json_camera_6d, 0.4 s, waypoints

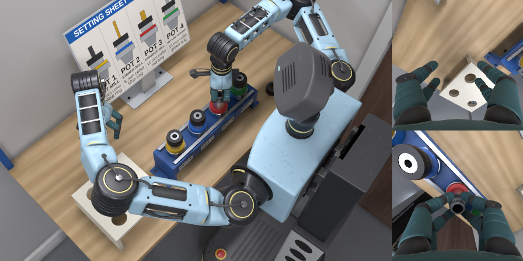R 72 -110 1371, 0 52 86, -4 -85 52, 9, tips 19 -12 130, 19 13 130, -19 13 130, -19 -13 130. L -275 -3 1285, 0 52 86, 100 6 -3, 70, tips 19 43 131, 19 -43 131, -19 -43 131, -19 43 131. Base. Camera 1301, 0 -52 -86
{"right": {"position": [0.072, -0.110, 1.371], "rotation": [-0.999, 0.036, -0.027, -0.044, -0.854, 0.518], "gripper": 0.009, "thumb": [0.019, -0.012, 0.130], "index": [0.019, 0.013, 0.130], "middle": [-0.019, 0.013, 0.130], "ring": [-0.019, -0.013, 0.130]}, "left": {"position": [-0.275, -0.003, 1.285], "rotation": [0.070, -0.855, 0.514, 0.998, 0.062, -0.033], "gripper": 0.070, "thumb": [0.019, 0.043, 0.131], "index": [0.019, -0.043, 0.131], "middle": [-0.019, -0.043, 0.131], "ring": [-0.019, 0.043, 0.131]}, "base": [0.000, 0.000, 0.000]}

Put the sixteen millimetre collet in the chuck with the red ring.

{"right": {"position": [0.072, -0.110, 1.370], "rotation": [-0.999, 0.040, -0.029, -0.049, -0.854, 0.518], "gripper": 0.008, "thumb": [0.019, -0.013, 0.130], "index": [0.019, 0.013, 0.130], "middle": [-0.019, 0.013, 0.130], "ring": [-0.019, -0.013, 0.130]}, "left": {"position": [-0.275, -0.003, 1.285], "rotation": [0.070, -0.854, 0.515, 0.998, 0.062, -0.032], "gripper": 0.069, "thumb": [0.019, 0.043, 0.131], "index": [0.019, -0.043, 0.131], "middle": [-0.019, -0.044, 0.131], "ring": [-0.019, 0.043, 0.131]}, "base": [0.000, 0.000, 0.000]}
